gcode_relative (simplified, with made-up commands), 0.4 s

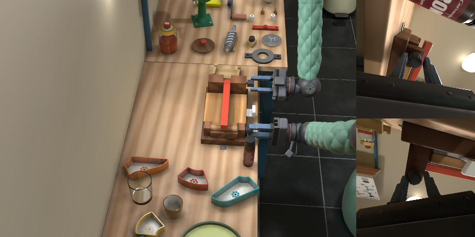R 764 49 92, 100 0 0, 0 90 -44, 34. L 765 262 55, 100 1 0, 0 12 99, 35. Base. Camera 839 1535 1420, 11 -69 -72, -99 -11 -4

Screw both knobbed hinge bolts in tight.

T1 G91 G1 X0.4 Y-1.6 Z-0.6 A-44.7 B-0.2 C0.0 S34.2
T2 G91 G1 X0.5 Y-1.8 Z-0.2 A-44.2 B-0.3 C-0.1 S34.9
M100 (base) -0.1 0.1 0.0
